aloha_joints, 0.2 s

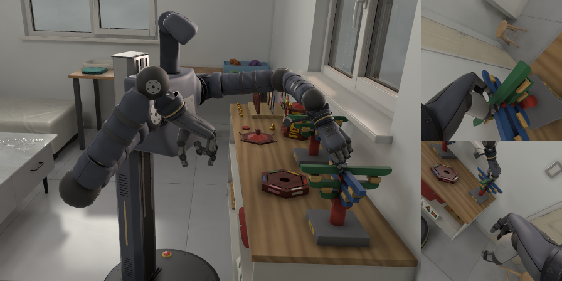R joints 9 71 44 121 103 -108 -4, 341 -401 332, 1 0 -100, 82 57 0, 29, tips 15 16 125, 15 77 126, 7 43 74, -10 40 66, -22 39 59. L joints 99 15 -95 79 74 -51 -4, 654 -46 233, 42 17 -89, -38 92 0, 6, tips 15 -30 124, 16 -58 126, 6 -45 63, -10 -43 56, -22 -42 51. Torso joints 615. Base. Camera 674 -1157 694, -35 87 -35, 92 38 3
[1.732, 0.261, -1.657, 1.383, 1.299, -0.885, -0.064, 0.06, 0.015, -0.030, 0.124, 0.016, -0.058, 0.126, 0.006, -0.045, 0.063, -0.010, -0.043, 0.056, -0.022, -0.042, 0.051, 0.152, 1.233, 0.763, 2.105, 1.801, -1.879, -0.063, 0.30, 0.015, 0.016, 0.125, 0.015, 0.077, 0.126, 0.007, 0.043, 0.074, -0.010, 0.040, 0.066, -0.022, 0.039, 0.059, 0.615, 0.000, 0.000, 0.000]

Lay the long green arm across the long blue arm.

[1.723, 0.261, -1.661, 1.385, 1.288, -0.878, -0.059, 0.00, 0.017, -0.044, 0.120, 0.018, -0.043, 0.120, 0.006, -0.045, 0.063, -0.010, -0.043, 0.056, -0.022, -0.042, 0.051, 0.152, 1.233, 0.764, 2.105, 1.801, -1.880, -0.062, 0.30, 0.015, 0.016, 0.125, 0.015, 0.077, 0.126, 0.007, 0.043, 0.074, -0.010, 0.040, 0.066, -0.021, 0.040, 0.059, 0.615, 0.000, 0.000, 0.000]
